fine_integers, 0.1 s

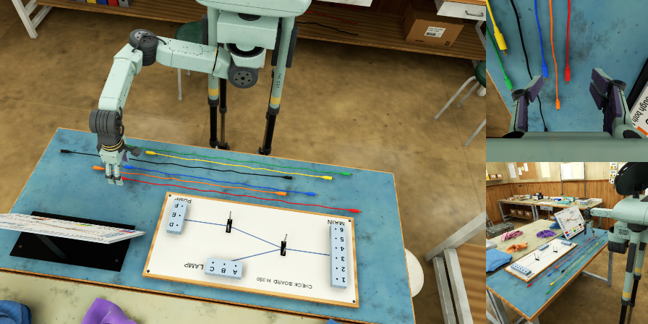R 646 -356 861, -1 -6 -100, 100 0 -1, 82. Base. Camera 1247 90 1860, -58 -3 -82, -14 99 5
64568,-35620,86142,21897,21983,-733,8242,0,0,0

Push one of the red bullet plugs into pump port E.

64621,-35535,85042,21766,21844,-800,4250,-2,-1,0
